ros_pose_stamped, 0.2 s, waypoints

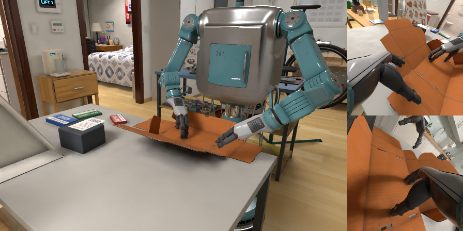R 438 -47 16, 1 1 -100, 63 78 2, 89, tips 15 -6 124, 21 99 126, 4 97 125. L 485 201 78, -48 -57 -67, -85 48 21, 96, tips 15 12 123, 21 -106 124, 5 -106 125. Base. Camera 1199 476 415, -76 -56 -34, -60 80 1
right_pose: {position: {x: 0.4375, y: -0.0468, z: 0.0160}, orientation: {x: 0.333, y: 0.943, z: 0.008, w: 0.005}}
right_gripper: {position: 0.0887}
right_thumb: {thumb_x: 0.0149, thumb_y: -0.0060, thumb_z: 0.1243}
right_index: {index_x: 0.0214, index_y: 0.0985, index_z: 0.1259}
right_middle: {middle_x: 0.0040, middle_y: 0.0968, middle_z: 0.1247}
left_pose: {position: {x: 0.4854, y: 0.2011, z: 0.0780}, orientation: {x: 0.497, y: -0.766, z: 0.116, w: 0.392}}
left_gripper: {position: 0.0960}
left_thumb: {thumb_x: 0.0149, thumb_y: 0.0121, thumb_z: 0.1230}
left_index: {index_x: 0.0214, index_y: -0.1060, index_z: 0.1241}
left_middle: {middle_x: 0.0045, middle_y: -0.1064, middle_z: 0.1248}
base: {forward: 0.0000, left: 0.0000, turn_left: 0.000}

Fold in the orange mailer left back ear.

right_pose: {position: {x: 0.4352, y: -0.0495, z: 0.0091}, orientation: {x: 0.333, y: 0.943, z: 0.006, w: 0.003}}
right_gripper: {position: 0.0869}
right_thumb: {thumb_x: 0.0158, thumb_y: -0.0029, thumb_z: 0.1243}
right_middle: {middle_x: 0.0039, middle_y: 0.0981, middle_z: 0.1251}
left_pose: {position: {x: 0.5247, y: 0.2253, z: 0.0480}, orientation: {x: 0.557, y: -0.635, z: 0.194, w: 0.499}}
left_thumb: {thumb_x: 0.0153, thumb_y: 0.0115, thumb_z: 0.1227}
left_index: {index_x: 0.0215, index_y: -0.1061, index_z: 0.1240}
left_middle: {middle_x: 0.0045, middle_y: -0.1066, middle_z: 0.1248}
base: {forward: 0.0000, left: -0.0005, turn_left: 0.000}
